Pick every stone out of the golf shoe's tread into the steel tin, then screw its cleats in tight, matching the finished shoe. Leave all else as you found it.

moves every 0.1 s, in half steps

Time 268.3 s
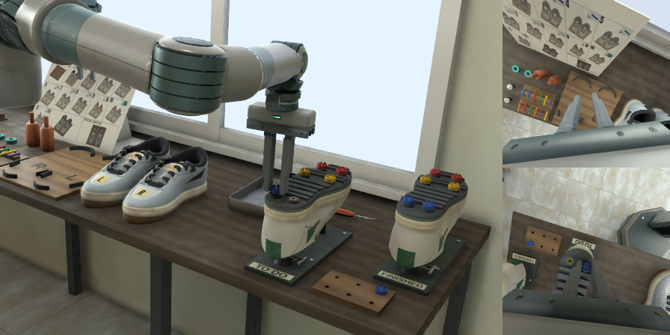C519 R518610537500600500409500542023e478537462 L380592703500600500600500496028e301530734

R498500500500630500500e503498503
R498500500500630500500
R498500500500630500500
R498500500500632498500
R498500500500632498500
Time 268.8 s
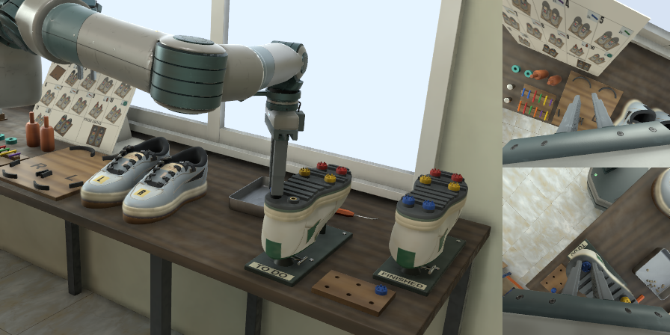C519 R518610537500600500500500600023e478537462 L380592703500600500600500496028e301530734

R498500500500630498500
R498500500500630500500
R498500500500630500500
R498500500500630500500
R498500500500630500500
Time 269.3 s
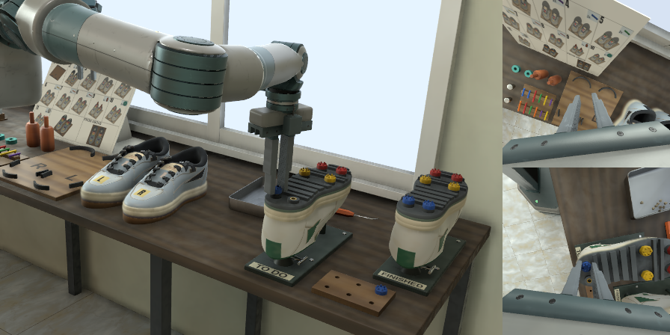C519 R518610537500600500580500560023e478537462 L380592703500600500600500496028e301530734

R498500500500632500500
R498500500500624500500
R498500500500586500500
hold
hold
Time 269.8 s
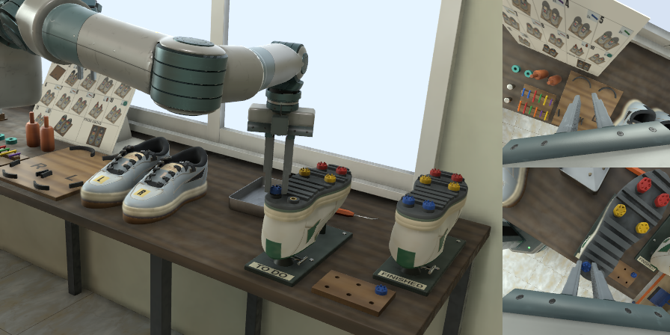C519 R518610537500600500599500486023e478537462 L380592703500600500600500496028e301530734

hold
hold
R499500498500454500510
R499498498500408500507
R499496498500378500500
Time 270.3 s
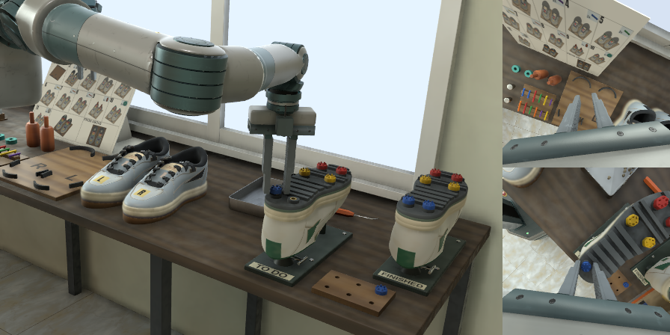C519 R518610537500600500598500520030e478537462 L380592703500600500600500496028e301530734

R498496500500370500500
R498496500500370500500
R498498500500370500500
R498498500500370500500
R498498500500368500500
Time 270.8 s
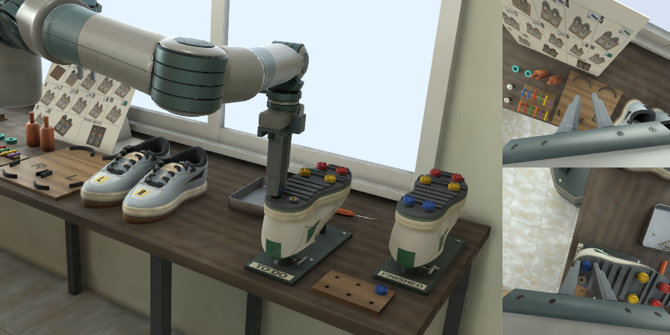C519 R518610537500600499533501594030e478537462 L380592703500600500600500496028e301530734

R498498500500368500500
R498498500500368500500
R496498499502370500500
R496498499502370500500
R498498500500370500500
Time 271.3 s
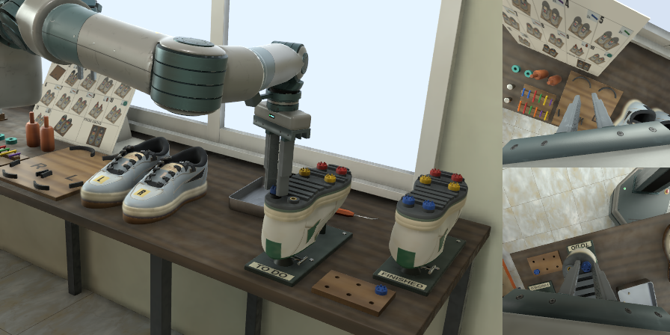C519 R518610537500600500436500577030e478537462 L380592703500600500600500496028e301530734

R498498500500368500500
R498498500500368500500
R498498500500370500500
R498498500500370500500
R498498500500370500500
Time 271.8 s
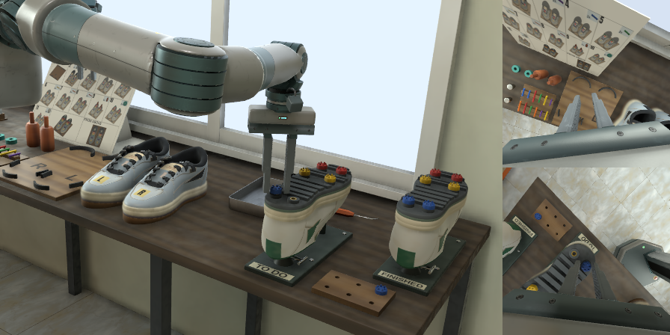C519 R518610537500600499401500484030e478537462 L380592703500600500600500496028e301530734

R498498500500370500500
R498498500500370500500
R498498500500368502500
R498498500500368502500
R498498500500368500500
